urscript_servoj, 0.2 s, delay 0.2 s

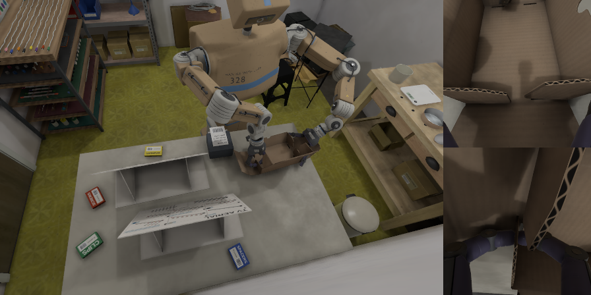R joints 101 0 -122 99 -60 -16 100, 426 -92 16, 37 -1 -93, 3 100 0, 0, tips 0 -8 129, 0 6 130. L joints 79 36 -99 80 -41 30 131, 425 109 33, -8 -74 -67, -99 14 -4, 126, tips 0 88 137, 0 -98 132. Torso joints 510. Base. Camera 757 -509 973, -44 27 -85, 44 90 6
servoj([1.7710, 0.0075, -2.1298, 1.7331, -1.0494, -0.2790, 1.7375]) # right
rq_move(255) # right
set_thumb([0.000, -0.008, 0.129]) # right
set_index([0.000, 0.006, 0.130]) # right
servoj([1.3728, 0.6299, -1.7247, 1.4034, -0.7086, 0.5202, 2.2930]) # left
rq_move(0) # left
set_thumb([0.000, 0.088, 0.137]) # left
set_index([0.000, -0.098, 0.132]) # left
set_torso([0.510])
set_base([0.000, 0.000, 0.0000])

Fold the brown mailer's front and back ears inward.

servoj([1.7625, 0.0034, -2.1360, 1.7259, -1.0447, -0.2784, 1.7276]) # right
set_thumb([0.000, 0.005, 0.122]) # right
set_index([0.000, -0.018, 0.110]) # right
servoj([1.3652, 0.6233, -1.7263, 1.3914, -0.7054, 0.5188, 2.2905]) # left
set_thumb([0.000, 0.086, 0.139]) # left
set_index([0.000, -0.095, 0.134]) # left
